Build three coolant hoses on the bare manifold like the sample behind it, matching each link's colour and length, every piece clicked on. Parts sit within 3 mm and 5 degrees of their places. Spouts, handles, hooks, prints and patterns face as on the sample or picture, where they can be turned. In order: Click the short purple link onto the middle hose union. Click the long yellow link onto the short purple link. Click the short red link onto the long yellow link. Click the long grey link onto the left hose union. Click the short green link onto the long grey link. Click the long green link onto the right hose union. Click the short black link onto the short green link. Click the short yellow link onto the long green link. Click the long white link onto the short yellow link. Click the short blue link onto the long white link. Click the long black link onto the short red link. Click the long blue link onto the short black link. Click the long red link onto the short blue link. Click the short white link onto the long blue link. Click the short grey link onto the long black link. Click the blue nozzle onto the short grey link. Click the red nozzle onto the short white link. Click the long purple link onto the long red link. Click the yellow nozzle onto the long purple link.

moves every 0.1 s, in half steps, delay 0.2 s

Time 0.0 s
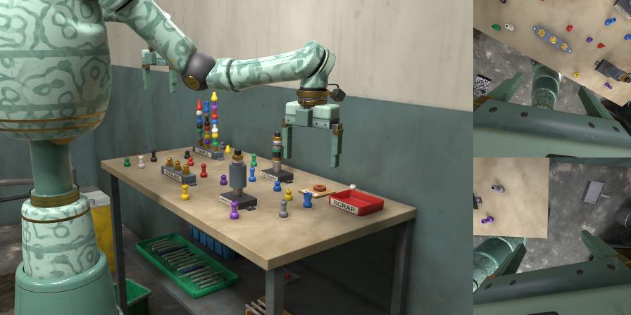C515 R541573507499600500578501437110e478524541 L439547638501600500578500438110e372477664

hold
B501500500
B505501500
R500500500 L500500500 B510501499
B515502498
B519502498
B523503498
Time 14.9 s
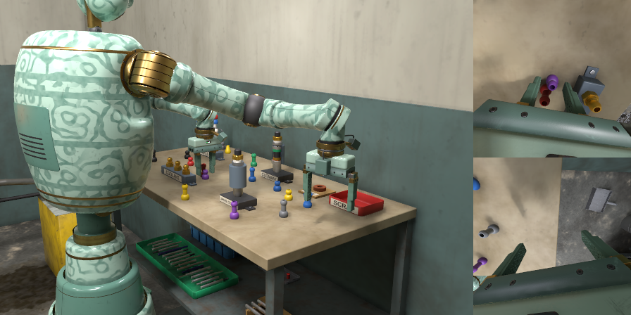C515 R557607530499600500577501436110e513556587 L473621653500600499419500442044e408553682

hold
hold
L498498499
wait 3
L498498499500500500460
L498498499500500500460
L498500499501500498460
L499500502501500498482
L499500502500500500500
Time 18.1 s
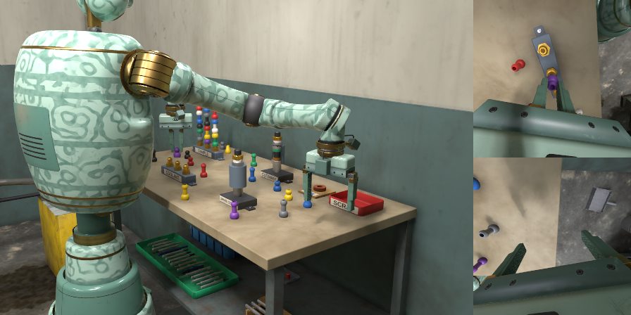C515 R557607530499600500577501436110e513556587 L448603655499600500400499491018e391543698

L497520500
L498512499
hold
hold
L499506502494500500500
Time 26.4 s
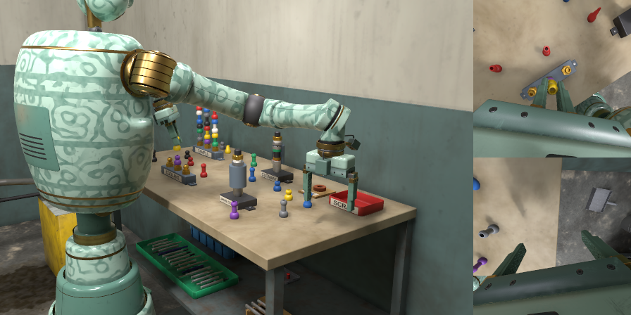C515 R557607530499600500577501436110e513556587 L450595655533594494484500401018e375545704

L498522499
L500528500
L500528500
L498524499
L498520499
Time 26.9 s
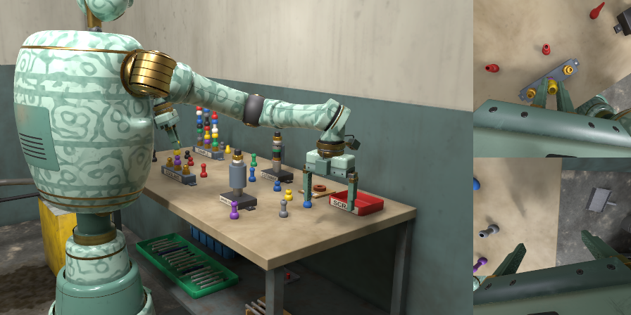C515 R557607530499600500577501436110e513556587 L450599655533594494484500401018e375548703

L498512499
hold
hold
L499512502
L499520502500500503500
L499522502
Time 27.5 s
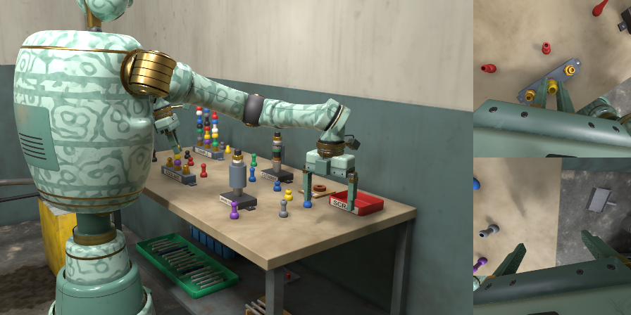C515 R557607530499600500577501436110e513556587 L450603655534594495484500401018e374550703

hold
L497514500
L498508499499500502500
hold
hold
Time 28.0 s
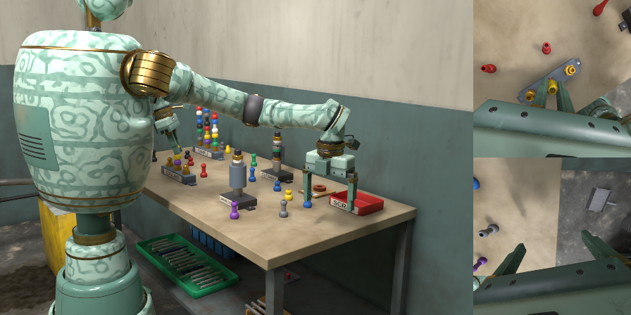C515 R556607530499600500577501436110e513556587 L450603655534594495484500401018e374551703

hold
hold
L498506499499500502526
hold
hold
hold
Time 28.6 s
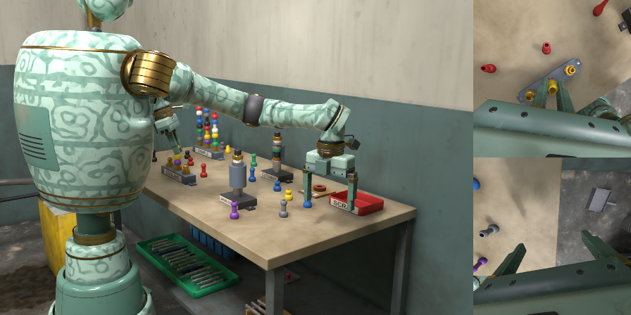C515 R557607530499600500577501436110e513556587 L450603655534594495484500401023e374551703

L499490502502498501500
L499472502502494504500
L501452508501488508500
L503436521501482511500
L506448542501478514500
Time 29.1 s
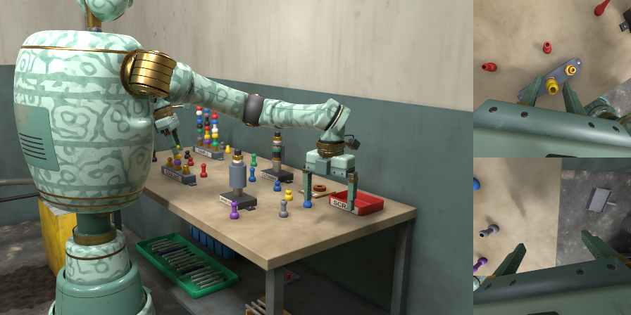C515 R557607530499600500577501436110e513555587 L449601655532595495486500401044e375549703

L508480565501476517500
L509514579498476517500
L509534584500478516500
L509544582500478516500
L510544580498476514500
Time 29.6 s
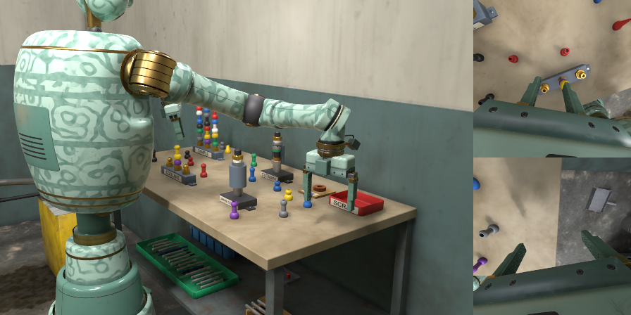C515 R557607530499600500577501436110e513555587 L451593668520598501505500400044e378538705

L509544579498476514500
L509544579498476514500
L509538569497478513500
L507530556498482511500
L504520535499488507500
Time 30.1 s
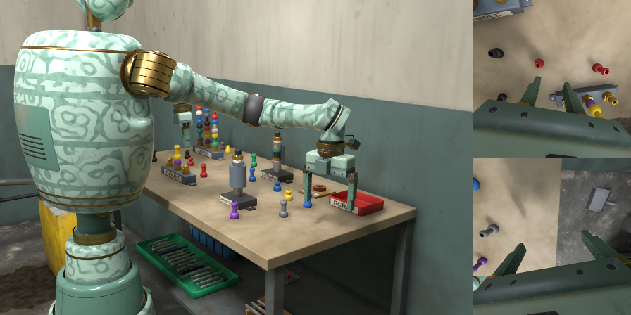C515 R557607530499600500577501436110e513555587 L454605689506600501526500403044e380541703

L500510516500494503500
hold
hold
hold
L500498500
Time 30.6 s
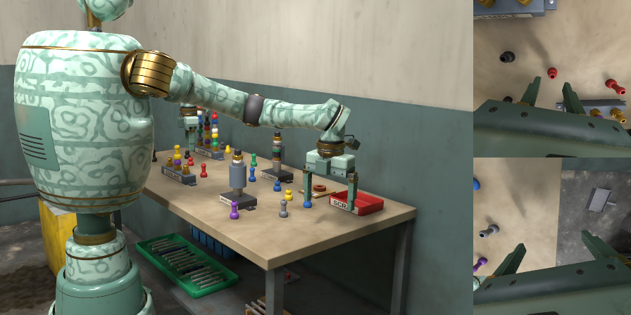C515 R557607530499600500577501436110e513555587 L455610697500600500535500406044e383543702

hold
L501498498
L501498498
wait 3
L500518500
L500538500
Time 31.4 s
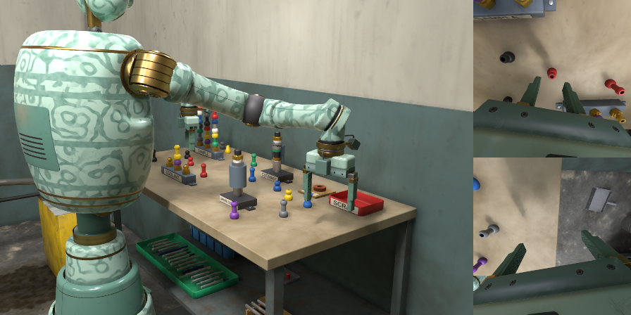C515 R557607530499600500577501436110e513556587 L455609697500600500535500406044e384543702

L500550500
L500546500
L498534499
L498520499
L498508499
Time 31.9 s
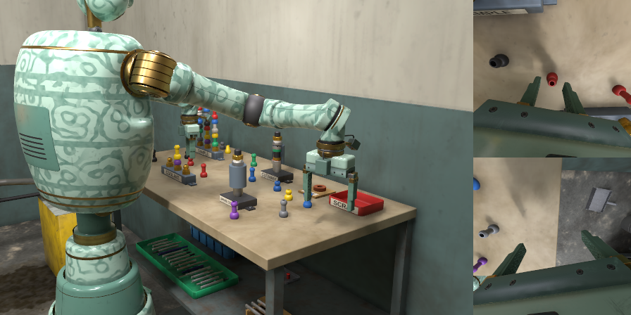C515 R557607530499600500577501436110e513556587 L455618698500600500535500406044e385548700

hold
L500500500
hold
L500500500500500500460
L498500499500500500460
L498498499500500500471
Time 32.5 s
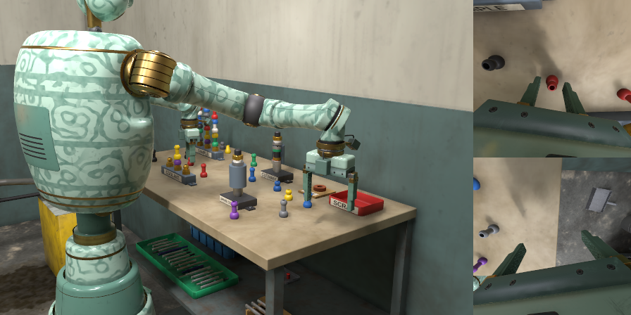C515 R557607530499600500577501436110e513556587 L455621698500600500535500406044e385550699

hold
R502498501501500498460 L500496500
R515492505504504495460 L500480497500498500500
R532486509508510494460 L498458493500494500500
R551480515512516489500 L496436480500492500500
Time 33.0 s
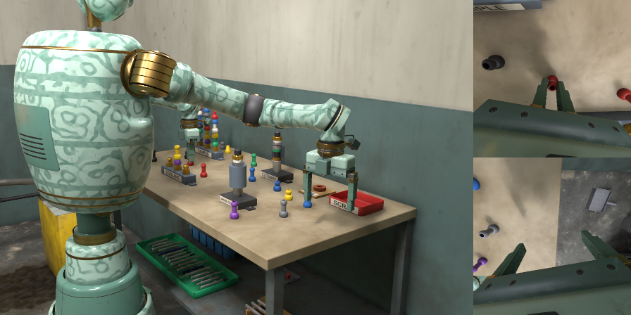C515 R557607530499600500577501436110e513555587 L455621697500600500535500406018e385550699

R562474519515520486500 L493424465500490500500
R571470519516522482464 L490422447499488502500
R576466513517522480500 L488428431499488502500
R580466503515522479500 L487434420499488502500
R580464490515524479500 L487436417499488502500
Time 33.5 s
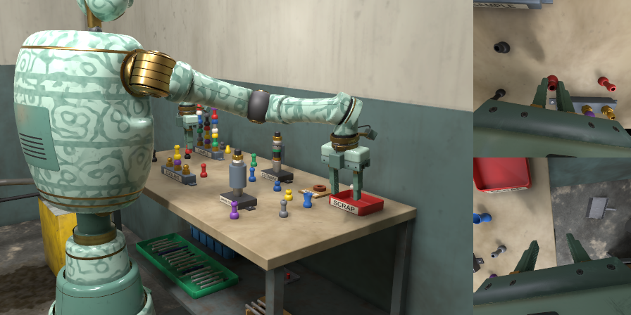C515 R570602534510599509567500425044e517552583 L454605691501600500542500409018e383540702

R578464474514524478500 L487436417499488502500
R572464462514524478500 L485438419500490500500
R565466453511524478500 L484442418500490500500e525454490
R557468452511522478500 L485450419499488502500
R549472458508520478500 L488476434499488502500
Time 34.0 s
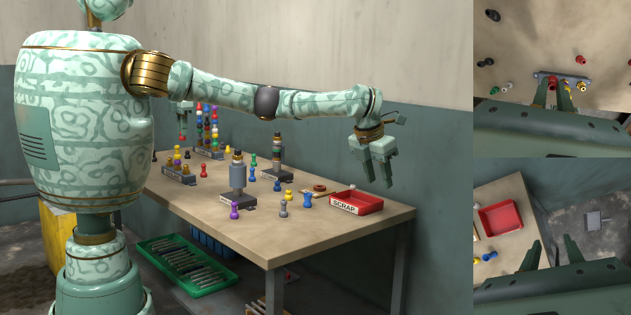C515 R590593530530594518550500413044e522548571 L451589670501600500551500414018e386527703

R540478466507518482500 L492502454499492502500
R523486480505512488500 L494510476499496502500
L498504490
hold
L500500500
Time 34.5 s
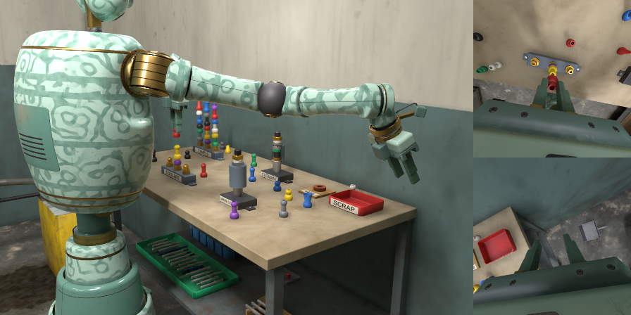C515 R602587521546587518535501406044e525544561 L448584656500600500558500418018e392522700

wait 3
L497500500
hold
hold
L500500500
hold
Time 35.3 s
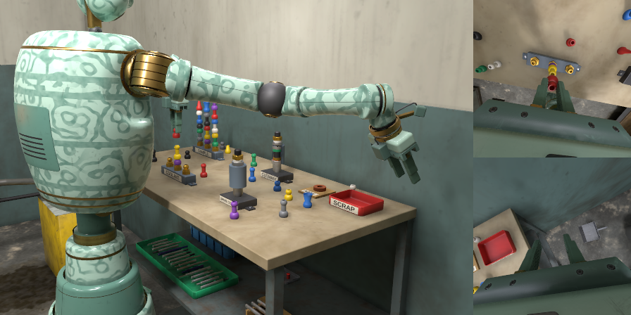C515 R602587521547586518535500406044e525544562 L448585655500600500558500418018e392522700

L500510500
L498528499
L498540499
L500536500
L500528500
L498522499
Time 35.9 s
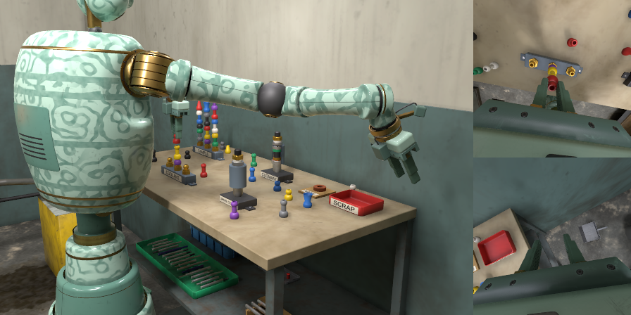C515 R602587521547586518535500406044e525544562 L448591656499600500558500418018e392525700

L498516499
hold
hold
L499512502
L497520500
L496520502
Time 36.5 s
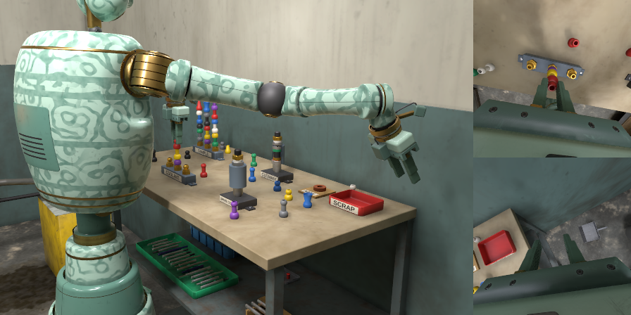C515 R602587521547586518535500406044e525544562 L448594655500600500558500418018e392528700

hold
L499514502
L499510502
L499508502
hold
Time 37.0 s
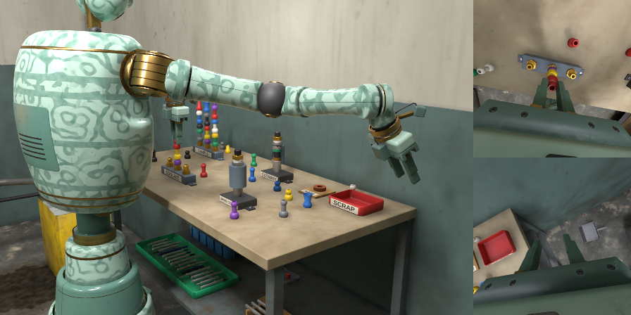C515 R602587521547586518535500406044e525544562 L448594655500600500558500418018e392529700

hold
L496520502e498522499
L496530502500500503500
L496532502
hold
L499516502
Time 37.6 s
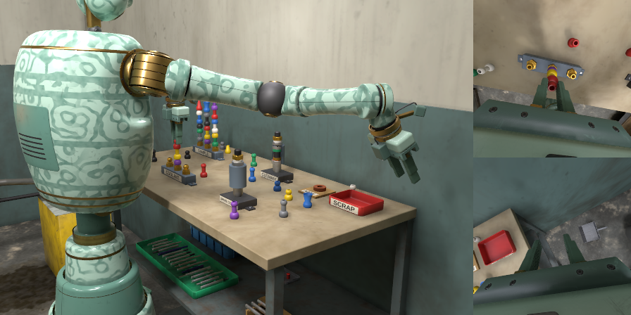C515 R602587520547586518535500406044e525544562 L448595655500600500558500418019e392530700

L497508500500498500500
L497504500
hold
L497504500500500500500
hold
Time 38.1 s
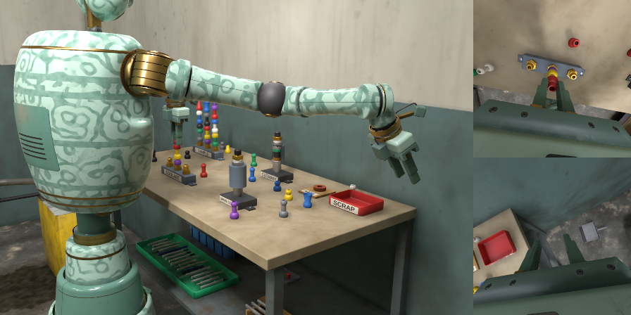C515 R602587521547586518535500406044e525544562 L448595655500600500558500419018e392530700

L499504502500500500526
hold
L500502500
hold
hold
hold
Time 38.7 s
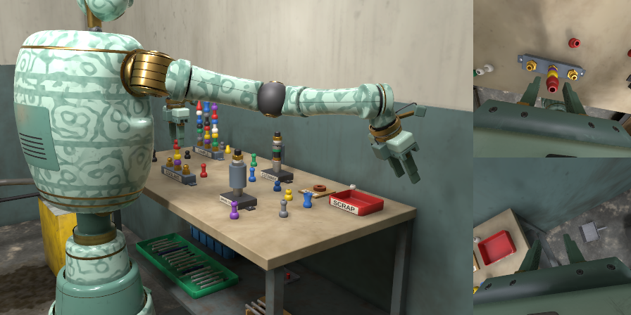C515 R602587521547586518535500406044e525544562 L448596656500600500558500419044e392530700

R498500499497498500500
R496506486490496499500
R493516468477492502500
R489524443462486504500 L498500499
R485526416444478507500
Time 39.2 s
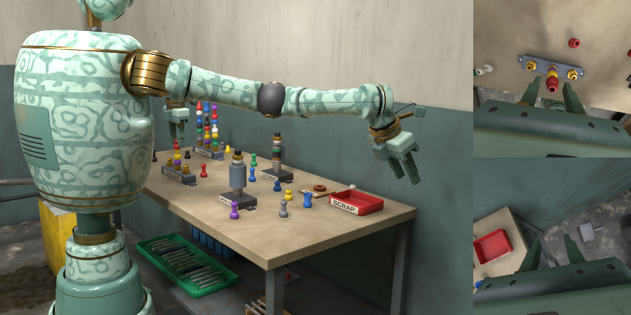C515 R602588519547587514537496407044e525545562 L448596656500600500558500419044e392530700

R482524392427470511500e492534482
R478518373413462518500e489538480
R477502358400454524500e485546474
R479480347388446535500e482552469
R485454349379440546500e477554462
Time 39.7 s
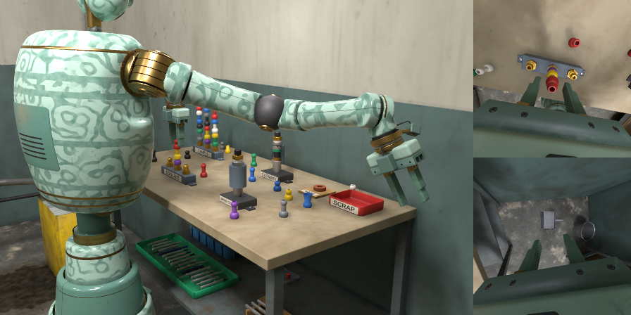C515 R597594493539588472561453437044e523552557 L448596655500600500558500419044e392530700

R495428361372436556500e473554458
R510406384365432568500e468552451
R525394416360434577500e465552449
R540392453356436584500e462548443
R555406492355440589500e459542441
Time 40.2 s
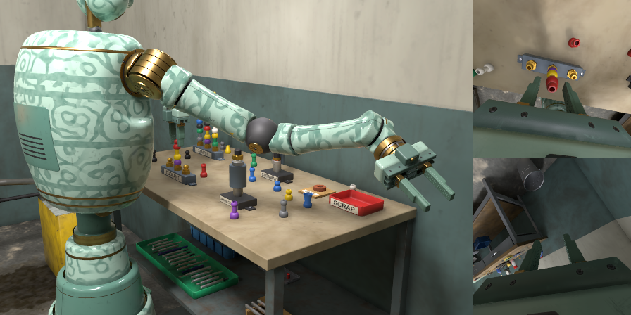C515 R596577458540539417591480535044e517565547 L448596655500600500558500419044e392530700

R563426528354442593500e459536438
R565458556355446592500e457530437
R561494576357448586500e457522437
R550530586364450581500e459516441
R533562584371452576500e462510443
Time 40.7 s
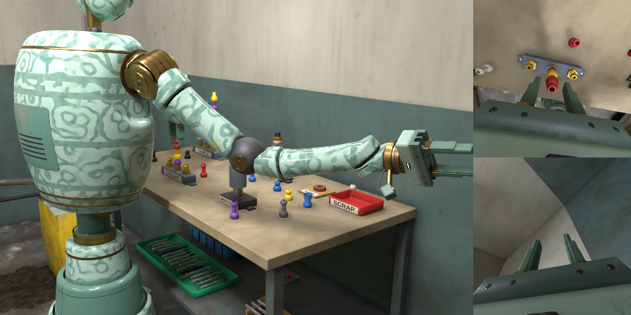C515 R611559461576484437535592519044e507575532 L448596655500600500558500419044e392530700

R517582575380454568500e463506447
R500590564394454559500e468500451
R489596549409458554500e473498458
R481590534425462544500e478494465
R478578523440468536500e482494472
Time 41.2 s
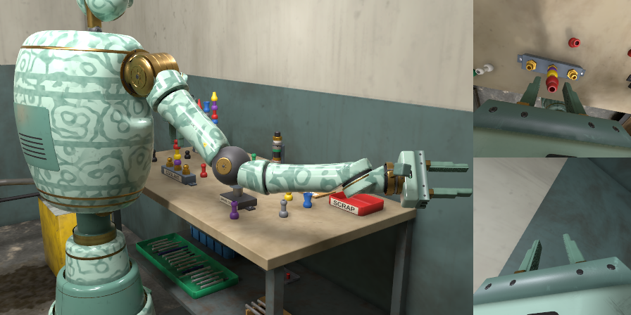C515 R618577480599501487490567427044e498577518 L448596655500600500558500419044e392530700

R478556513455476527500e487494478
R483538507472484518500
R492518503485492508500
R497506500496496502500
hold
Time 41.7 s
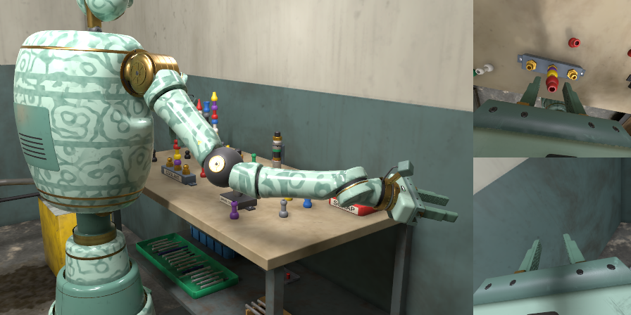C515 R613592485597524504497528404044e493576512 L448596655500600500558500419044e392530700

hold
hold
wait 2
R497496500
hold
hold
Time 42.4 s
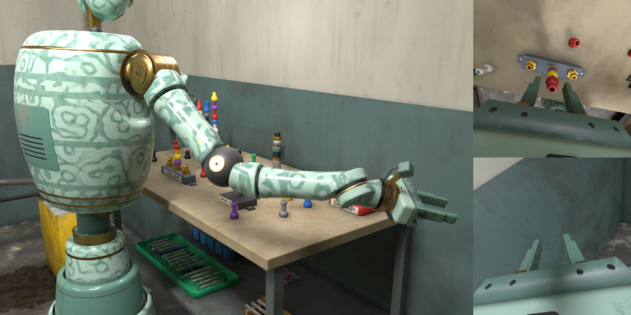C515 R613593485597525505498527404044e494576511 L448596655500600500558500419044e392530700

hold
R488502514499498507500 L497484503
R472504529498494514500 L492468506
R455506543496488520500 L480460514
R443508554493486526500 L466466521
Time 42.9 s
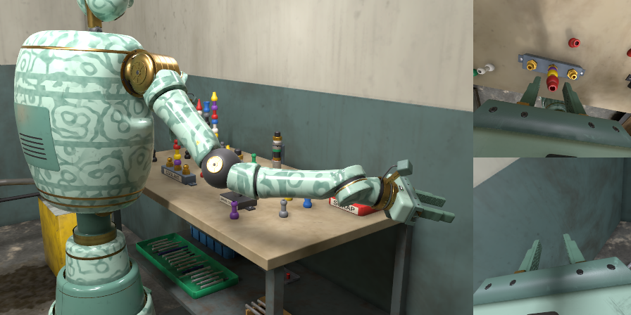C515 R611593487596528505498527404044e492576510 L448594656500600500558500419044e392530700

R436508561491484529500 L456480533
R432510563492484530500e457506476 L446494541
R432510563492482530500e464502480 L440508546
R434510564491482529500 L437516546
R433510566491482529500 L437520546
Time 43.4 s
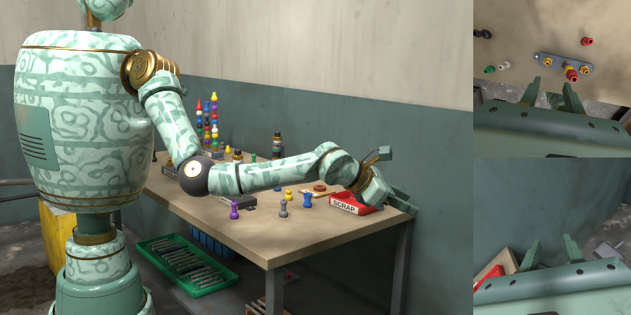C515 R596595501586550514503521402044e479579503 L438588663500600500558500419044e381524705

R431510565489480531500 L438520544
R431508565488480529500 L438520544
R433508566488480529500 L438520544e415522503
R433508566488480529500 L437520546
R432510563488480529500 L437522546
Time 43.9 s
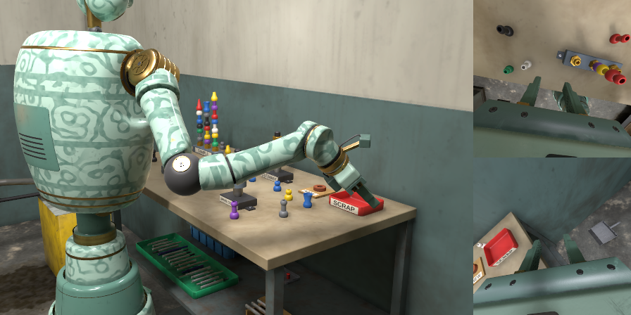C515 R579597518568571520514514402044e473576497 L421594675500600500558500419044e360528709

R432508563486480528500 L438520544
R432508563486478528500 L439520543
R432508563486478528500 L441522544
R432508563485478529500 L442526543
R432508563484480528500e541458496 L448530539
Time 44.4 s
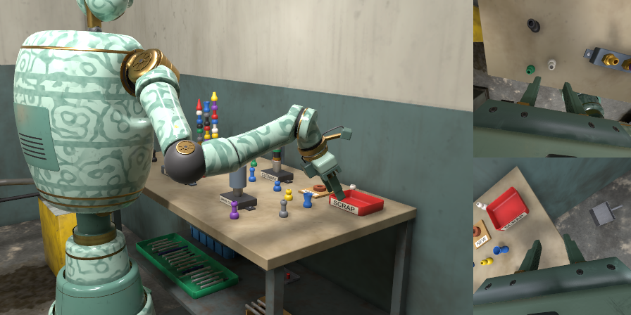C515 R562600534545587520528507404044e474567491 L405599687500600500558500418044e338532706

R432508563485480527500 L456532533
R432510563485478527500 L468534522
R434514562482478527500 L480534514
R435518560482478527500 L491522508
R440522557483478525500
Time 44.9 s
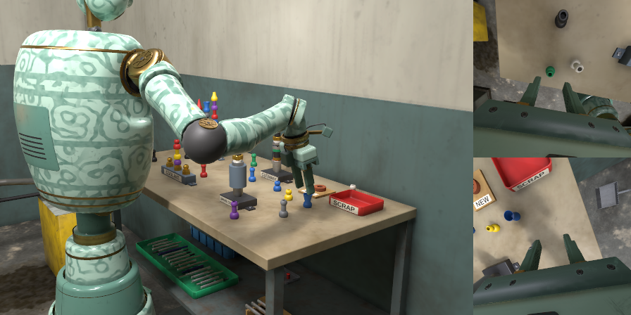C515 R545602551520597512544502410044e484556490 L394608696500600500558500418044e325535702

R453528542486480522500
R469528526487484518500
R485518511492492512500
R496506505
hold
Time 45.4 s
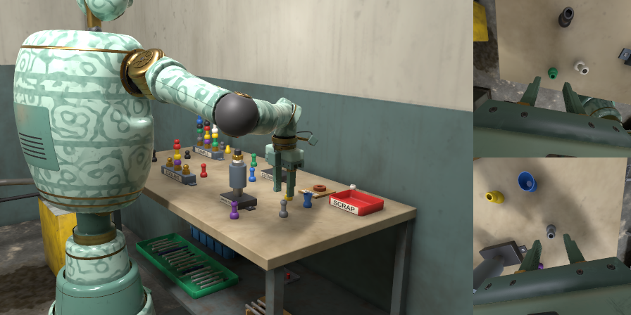C515 R533609562501600500557500418044e501543497 L393609696500600500558500419044e324536701

hold
R503516500
R506534502
R504544501
R503544500
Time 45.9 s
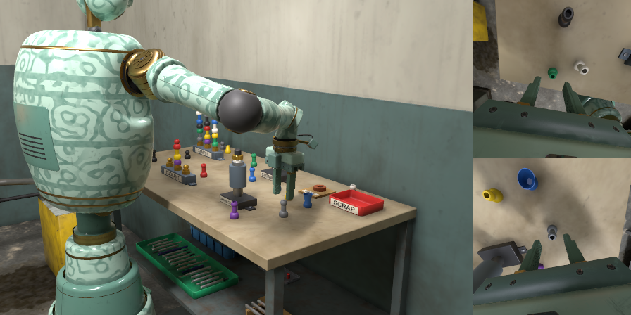C515 R533612562500600500558500418044e503542498 L393609696500600500558500419044e324536701

R498534499
R498520499
R498510499
hold
hold
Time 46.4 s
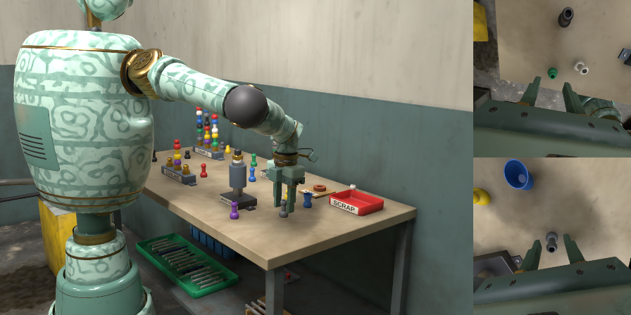C515 R534621563500600500558500418044e506540501 L393609696500600500558500419044e324536701

R500498500
R500498500500500500460
R500498500500500500460
R500500500500500500460
R498500499500500500482
hold
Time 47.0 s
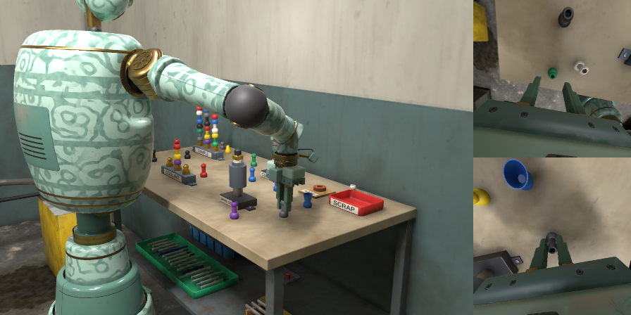C515 R534621563500600500558500418018e506540501 L393609696500600500558500419044e324536701

hold
R500500500
hold
hold
hold
L501520498
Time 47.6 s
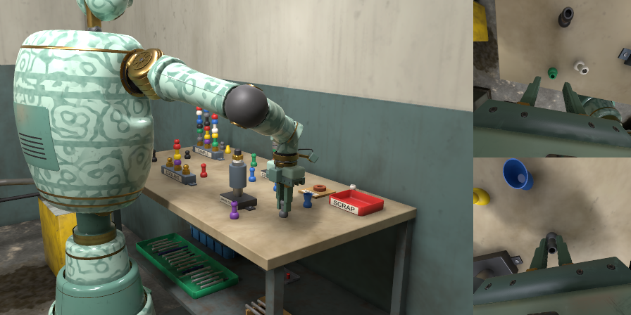C515 R534621563500600500558500418018e506540501 L393609696500600500558500419044e324536701

L501540498
L501550498
L500546500
L500534500
L498522499
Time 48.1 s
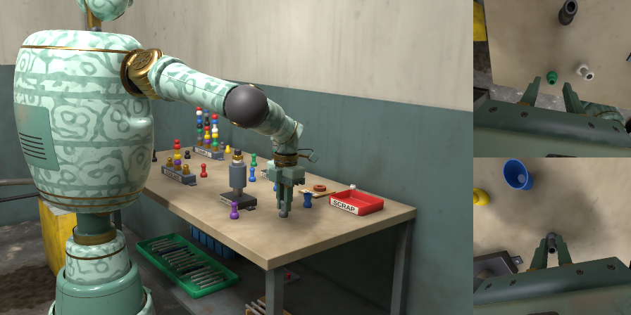C515 R534621563500600500558500418018e506540501 L394617696500600500558500419044e325539701

L498510499
hold
hold
hold
Re493518496
Re484538494
